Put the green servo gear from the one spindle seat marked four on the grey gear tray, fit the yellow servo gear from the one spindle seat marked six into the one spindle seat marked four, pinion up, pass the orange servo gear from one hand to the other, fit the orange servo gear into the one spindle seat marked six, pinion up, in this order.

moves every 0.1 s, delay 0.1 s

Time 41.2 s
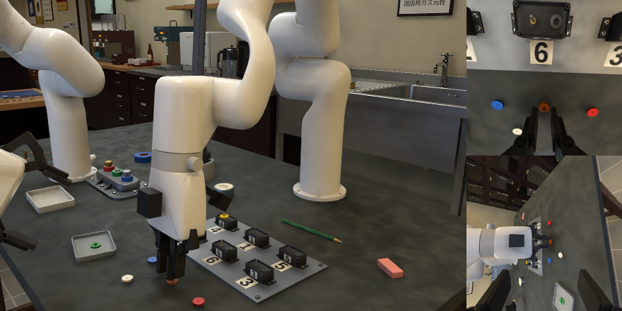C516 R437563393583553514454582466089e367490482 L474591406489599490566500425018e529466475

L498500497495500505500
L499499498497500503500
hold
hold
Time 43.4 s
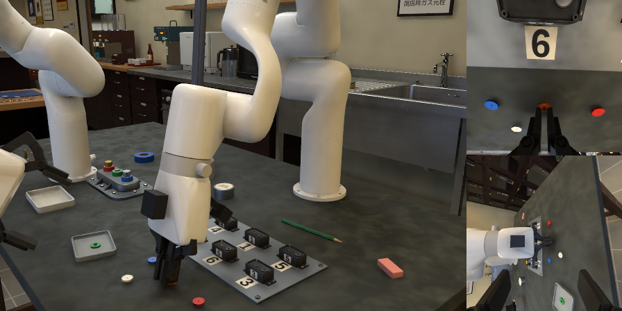C516 R437563393583553514454582466089e367490482 L473593405481597483566500425005e530467474

hold
hold
hold
L500496500
L501489500
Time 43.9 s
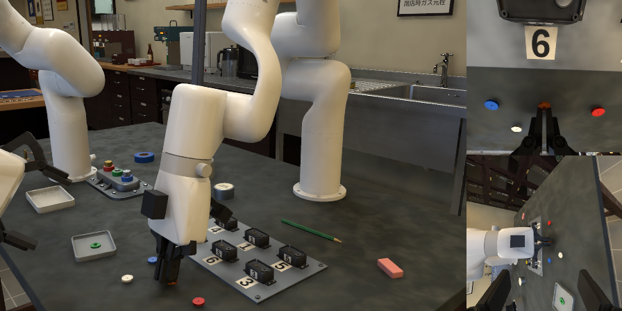C516 R437563393583553514454582466089e367490482 L473593405481597483566500425005e530467474

L504478503
L509472509
L520473521
L530480532
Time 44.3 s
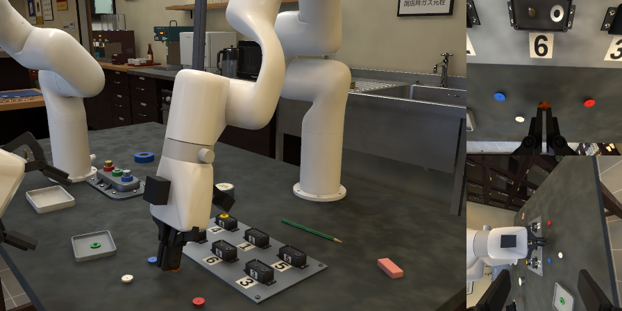C516 R437563393583553514454582466089e367490482 L474587406481597483566500425005e533464479

L536490538
L535495538
L529501530
L521504522
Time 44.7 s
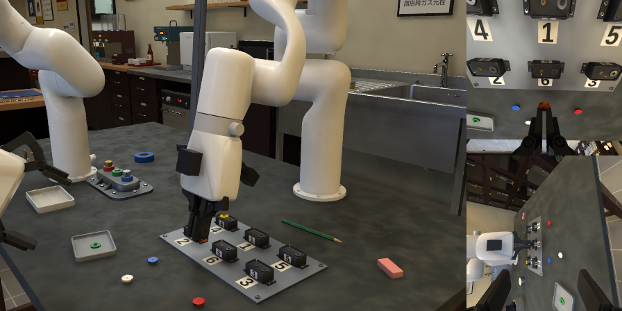C516 R437563393583553514454582466089e367490482 L486581419481597483566500425005e543458493

L511508512
L505509506
L502507502
hold
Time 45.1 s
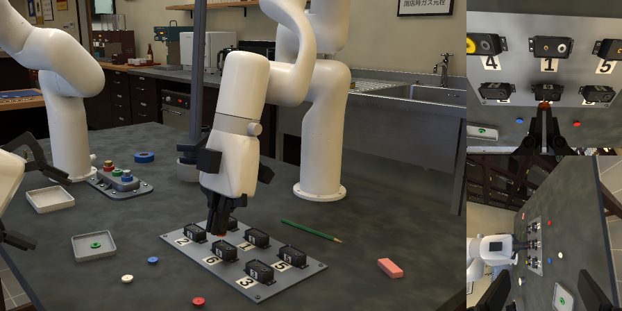C516 R437563393583553514454582466089e367490482 L492583425481597483566500425005e546457497

hold
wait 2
L499500499
hold
hold
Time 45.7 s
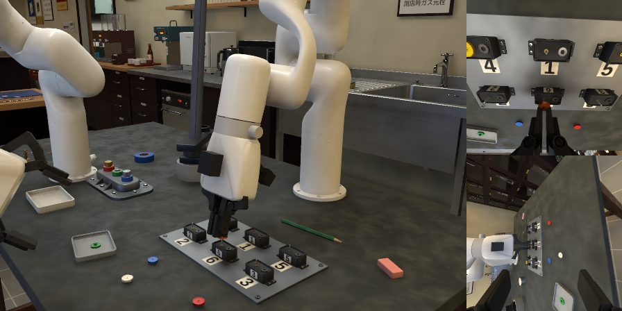C516 R437563393583553514454582466089e367490482 L493584425481597483566500425005e546458497

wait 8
L500502500
L500503500
L500503501
hold
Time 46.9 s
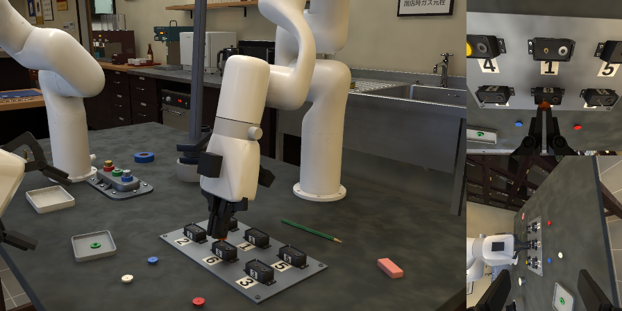C516 R437563393583553514454582466089e367490482 L492585425481597483566500425005e545458496

hold
hold
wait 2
L500501500
hold
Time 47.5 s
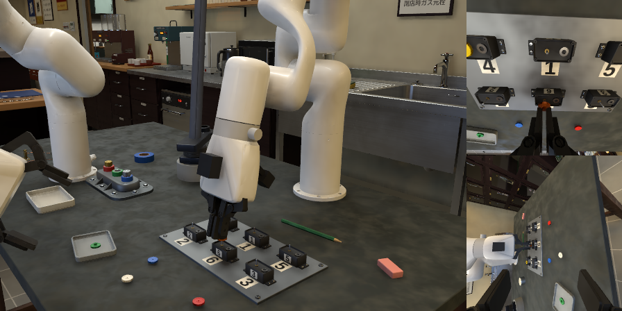C516 R437563393583553514454582466089e367490482 L492585425481597483566500425005e545458496

L500502500
L500502500
L500503500
L500504500
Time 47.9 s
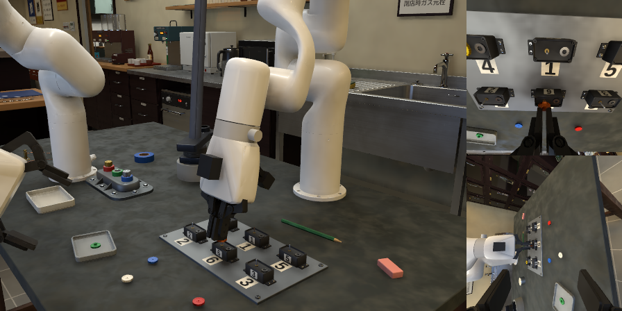C516 R437563393583553514454582466089e367490482 L492586425481597483566500425005e545458495

L500505500
L500505500
L500504500
L500503500
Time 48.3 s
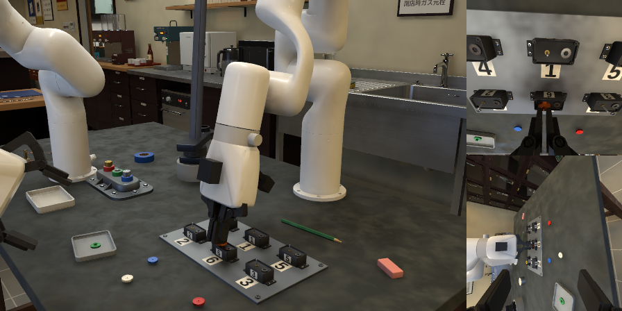C516 R437563393583553514454582466089e367490482 L492587425481597483566500425005e543458494

L500502500
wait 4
L500500500
L500500500500500500510
L500500500500500500507
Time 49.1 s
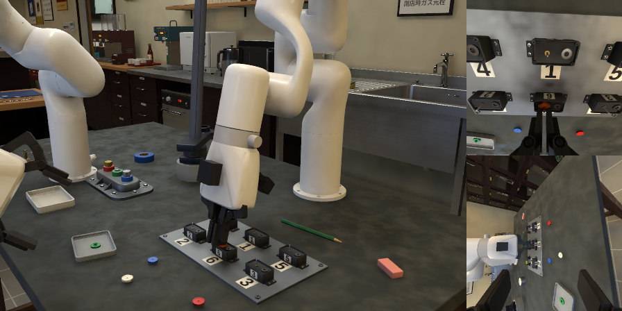C516 R437563393583553514454582466089e367490482 L492588425481597483566500425005e543458493

hold
hold
L500499500
L500496500
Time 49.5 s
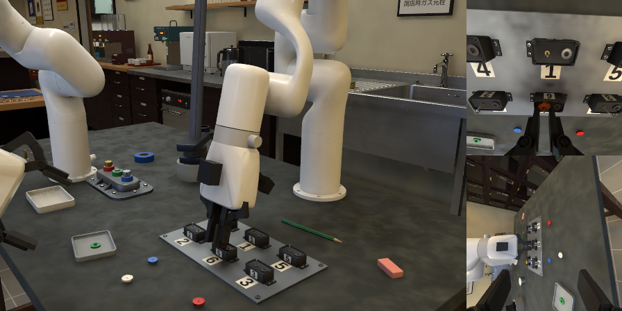C516 R437563393583553514454582466089e367490482 L492588425481597483566500425013e543458493

L500492500500500500540
L500484500500500500540
L500476500500500500540
L500466499500500500540
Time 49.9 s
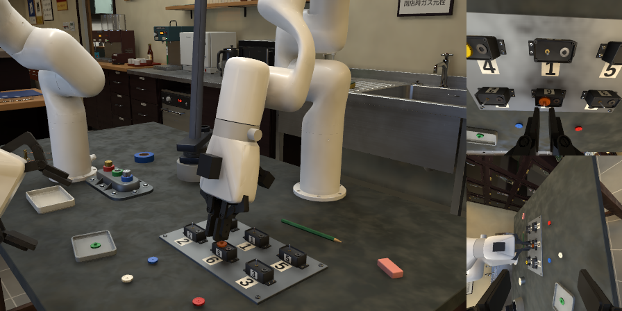C516 R437563393583553514454582466089e367490482 L492584425481597483566500425014e545458496

L500462500500500500540
L500463500500500500540
L500468500500500500540
L500478499501500500540
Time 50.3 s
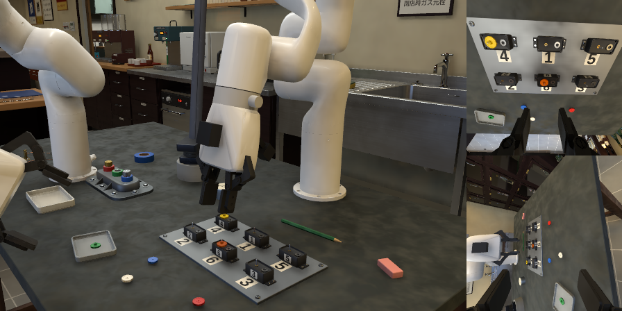C516 R437563393583553514454582466089e367490482 L492571425481596482566499425045e552457507

L500486500501500500539e508501506
L500494500
hold
hold
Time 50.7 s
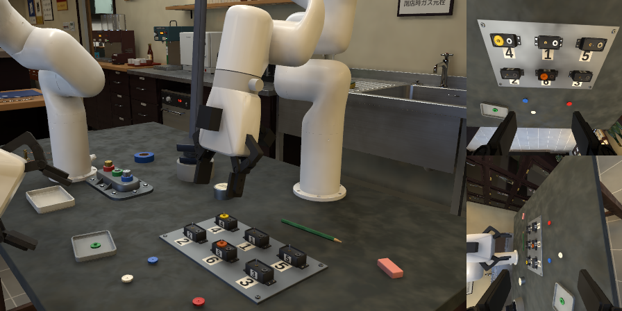C516 R437563393583553514454582466089e367490482 L492565425481597483566500425080e556457511

hold
L500500500
hold
hold
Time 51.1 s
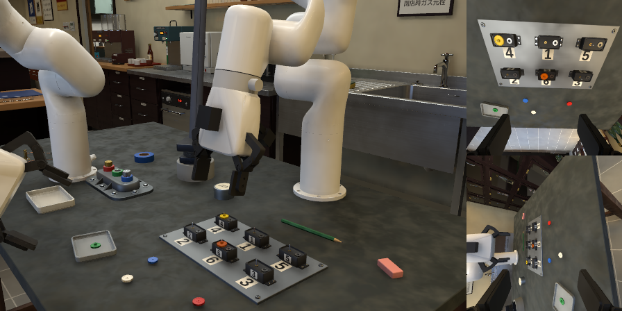C516 R437563393583553514454582466089e367490482 L492565425481597483566500425088e556457511

hold
hold
hold
hold
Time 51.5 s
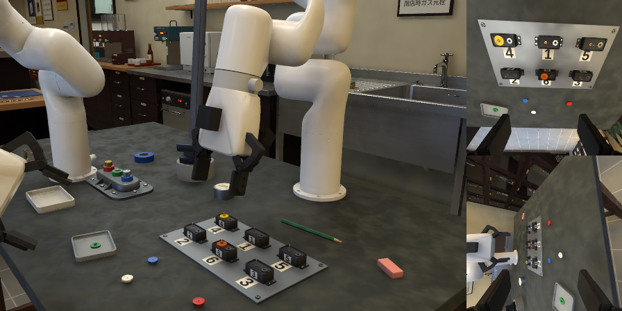C516 R437563393583553514454582466089e367490482 L492565425481597483566500425088e556457511

done
